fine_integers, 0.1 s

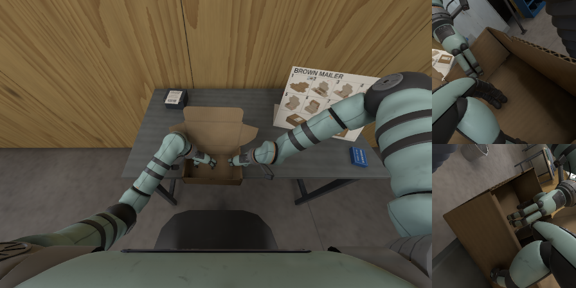R 381 -99 834, 30 -5 -95, 4 100 -4, 20, tips 10 26 102, 17 59 104, 3 59 104. L 377 53 814, 0 0 -100, 4 100 0, 60, tips 12 -3 105, 18 -76 105, 3 -75 105. Base. Head 0 53. Camera 92 1 1427, 56 0 -83, 0 -100 0
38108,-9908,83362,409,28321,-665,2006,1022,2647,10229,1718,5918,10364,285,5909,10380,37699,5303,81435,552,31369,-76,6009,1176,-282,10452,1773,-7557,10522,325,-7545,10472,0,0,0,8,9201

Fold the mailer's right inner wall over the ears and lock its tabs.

37962,-10225,81844,460,29224,-1091,573,1483,4450,9573,1760,4566,10065,328,5369,10293,37673,5466,80192,588,31452,-127,5863,1241,-488,10453,1772,-7451,10522,365,-7466,10509,4,-12,-3,7,9203
